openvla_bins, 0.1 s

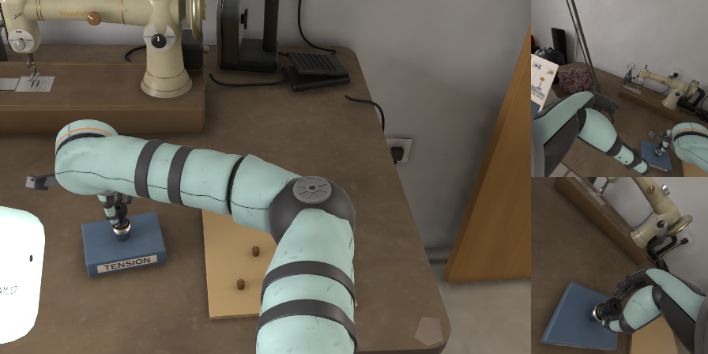R -221 46 942, -4 76 65, 12 -65 75, 34, tips 12 16 105, 20 62 106, 5 62 105. L -353 -1 625, 56 8 82, 75 38 -55, 81, tips 13 10 103, 18 -89 104, 3 -89 105. Base. Camera 1511, 4 -76 -65

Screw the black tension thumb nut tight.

128 124 124 128 128 128 126 128 124 128 128 132 128 128 132 128 128 128 128 128 128 128 255 128 128 128 128 128 128 128 128 128 128 128 128
